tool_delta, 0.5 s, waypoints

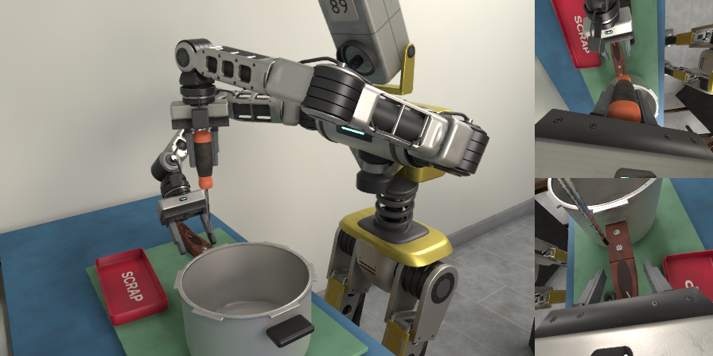R -177 488 891, 39 71 -59, -84 1 -54, 65. L -141 278 864, -1 100 0, 99 1 15, 35. Base. Camera 611, -1 35 94, 100 3 0

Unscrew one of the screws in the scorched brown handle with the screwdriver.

R500500500500500500465 L501499501499501625490 B500500500
